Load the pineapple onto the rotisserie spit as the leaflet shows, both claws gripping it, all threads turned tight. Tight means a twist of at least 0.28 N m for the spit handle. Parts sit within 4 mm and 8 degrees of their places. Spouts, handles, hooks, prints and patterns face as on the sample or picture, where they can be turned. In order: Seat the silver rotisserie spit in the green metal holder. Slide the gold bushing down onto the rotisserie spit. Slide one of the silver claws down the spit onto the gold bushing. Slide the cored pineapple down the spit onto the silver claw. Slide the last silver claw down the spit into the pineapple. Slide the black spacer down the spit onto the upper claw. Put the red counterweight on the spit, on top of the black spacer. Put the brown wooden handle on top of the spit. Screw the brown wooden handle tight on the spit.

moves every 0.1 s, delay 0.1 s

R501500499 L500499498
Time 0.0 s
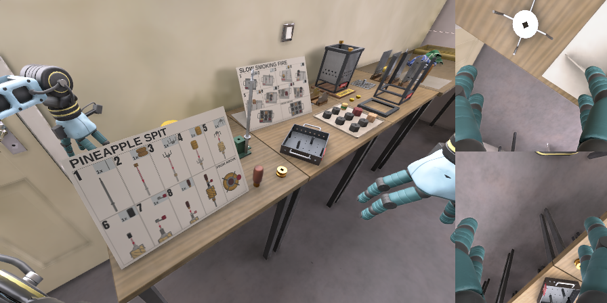C541 R579577295500600500406500533112t519434631i519566631m481566631r481434631e620535231 L400596357500600500594500467112t519566631i519434631m481434631r481566631e386542282 E519540

L498496497
L495492494
R500499498 L489484489
L482475484
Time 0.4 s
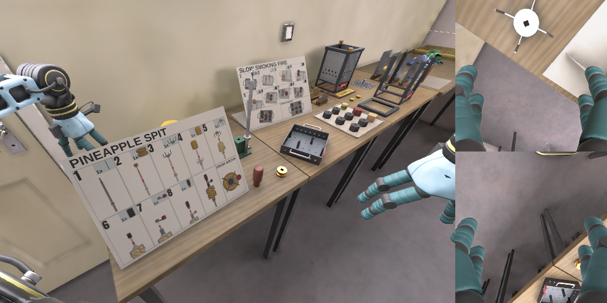C541 R579577295500600500406500533112t519434631i519566631m481566631r481434631e620535231 L399595357500600500594500467112t519566631i519434631m481434631r481566631e385542281 E519540

L475464477
L469456470
L468454462
L471457454
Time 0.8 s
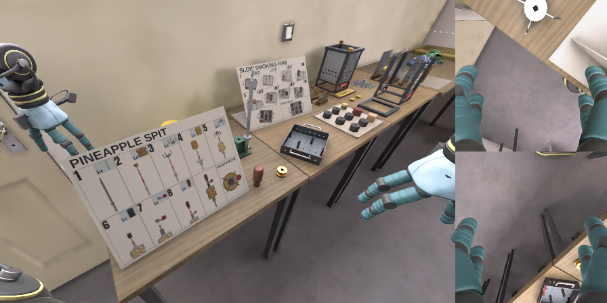C541 R579577295500600500406500534112t519434631i519566631m481566631r481434631e620535231 L390582349500600501594500466112t519566631i519434631m481434631r481566631e383540275 E519540

L480468447
L491482441
L503498438
L512510437
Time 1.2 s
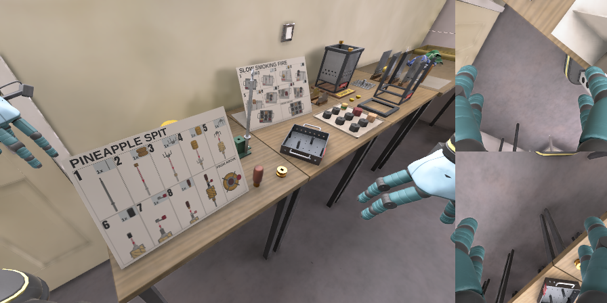C541 R579577295500600500406500533112t519434631i519566631m481566631r481434631e620535232 L384573334500600501594500466112t519566631i519434631m481434631r481566631e383530258 E519540

L516517441
L516517448
L513513461e506506464
L508507473e502511477
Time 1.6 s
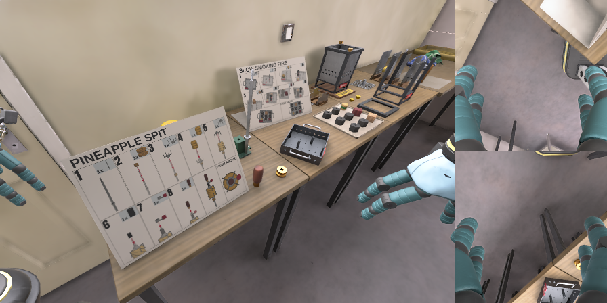C541 R579577296500600500406500533112t519434631i519566631m481566631r481434631e620535232 L388578312499600501594501466112t519566631i519434631m481434631r481566631e385528237 E519540

L504503485e500509488
L501501492e500505495
R500500499
hold
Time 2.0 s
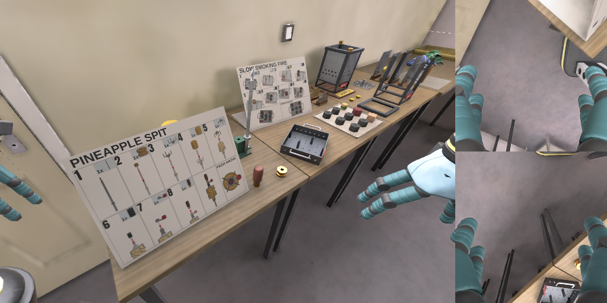C541 R579577296500600500406500533112t519434631i519566631m481566631r481434631e620535232 L390579307500600500594500467112t519566631i519434631m481434631r481566631e386531231 E519540

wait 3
L500499498
hold
hold
L500499498
R500497499 L500497498
R500492499e500492500 L500492498e500493499
R500484499e500484500 L501484498e500484499
